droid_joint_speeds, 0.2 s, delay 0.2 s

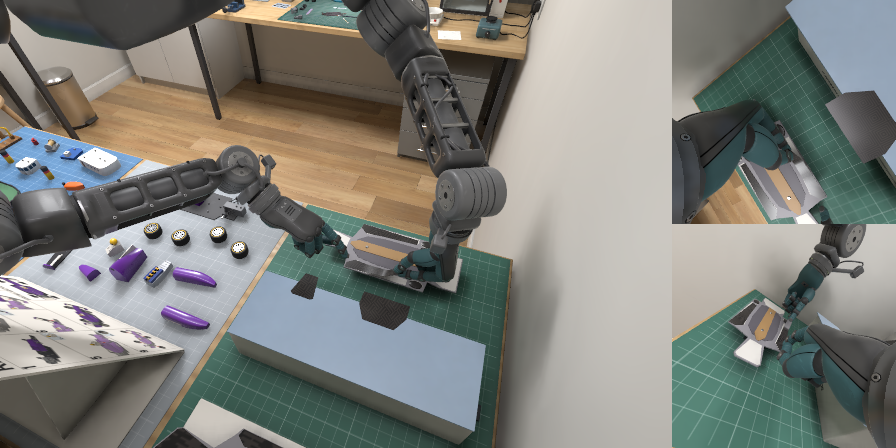R joints -21 27 -57 113 -53 -66 82, 246 -68 894, 19 -2 -98, 98 -9 20, 0, tips 33 78 95, 29 110 121, 6 40 64, -10 38 58. L joints 50 0 -82 54 60 -80 58, 424 -60 910, -72 -1 -69, -69 -6 72, 0, tips 16 -39 124, 17 -50 125, 6 -45 62, -10 -43 55. Torso joints 731. Base. Camera 468 -461 1470, -27 62 -74, 92 38 -2

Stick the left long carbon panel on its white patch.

[0.25, -0.08, 0.07, -0.19, 0.21, 0.08, -0.09, 1.00, 0.000, 0.000, 0.000, 0.000, 0.000, 0.000, 0.000, 0.000, 0.000, 0.000, 0.000, 0.000, -0.02, -0.02, -0.04, -0.01, -0.06, 0.04, 0.03, 1.00, 0.000, 0.000, 0.000, 0.000, 0.000, 0.000, 0.000, 0.000, 0.000, 0.000, 0.000, 0.000, 0.002, 0.000, 0.000, 0.00]
